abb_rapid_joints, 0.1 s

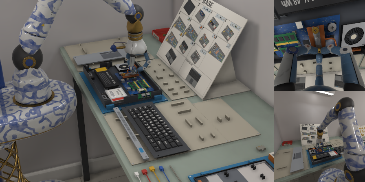R joints 1 24 4 109 -2 48 -47, 492 18 24, 0 0 -100, 63 78 0, 9, tips 0 -13 132, 11 6 132, -11 6 132. Torso joints 448. Base. Camera -69 -1615 832, 29 84 -46, 94 -34 -3
MoveAbsJ [1.2,23.8,4.4,108.5,-2.2,47.9,-46.5], vmax, fine, tool0;
g_MoveTo 8.9;
Set_thumb [0.0,-12.9,132.0];
Set_index [10.7,6.1,132.2];
Set_middle [-10.6,5.6,132.3];
Set_torso [447.6];
Set_base [0.0,0.0,0.0];

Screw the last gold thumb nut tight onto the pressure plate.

MoveAbsJ [-4.0,23.9,-1.8,109.0,1.2,47.3,-20.3], vmax, fine, tool0;
g_MoveTo 0.0;
Set_thumb [0.0,-4.0,126.1];
Set_index [-1.3,-1.0,123.2];
Set_middle [2.4,-1.4,122.4];
Set_base [0.0,0.1,0.0];
